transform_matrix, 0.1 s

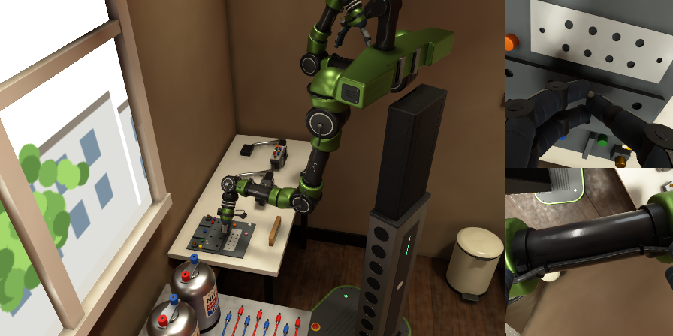R 276 -196 1626, 0 0 -100, 100 0 0, 126, tips 0 -75 146, 12 74 147, -12 74 147. L 487 391 911, 21 4 -98, -60 79 -10, 0, tips 0 6 145, 12 -8 147, -12 -5 145. Base. Camera -663 1274 2261, 60 -56 -58, -71 -70 -5
right matrix: 0.000 1.000 -0.004 0.276 1.000 0.000 0.000 -0.196 0.000 -0.004 -1.000 1.626; gripper: 0.126; thumb: 0.000 -0.075 0.146; index: 0.012 0.074 0.147; middle: -0.012 0.074 0.147
left matrix: -0.772 -0.599 0.214 0.487 -0.606 0.795 0.036 0.391 -0.191 -0.102 -0.976 0.911; gripper: 0.000; thumb: 0.000 0.006 0.145; index: 0.012 -0.008 0.147; middle: -0.012 -0.005 0.145
base: 0.000 0.000 0.000

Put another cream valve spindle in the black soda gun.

right matrix: 0.001 1.000 -0.003 0.276 1.000 -0.001 0.000 -0.196 0.000 -0.003 -1.000 1.626
left matrix: -0.886 -0.453 0.104 0.491 -0.456 0.890 -0.009 0.394 -0.088 -0.056 -0.995 0.912; thumb: 0.000 0.003 0.144; index: 0.012 0.000 0.143; middle: -0.012 -0.004 0.145
base: 0.000 0.000 -0.001
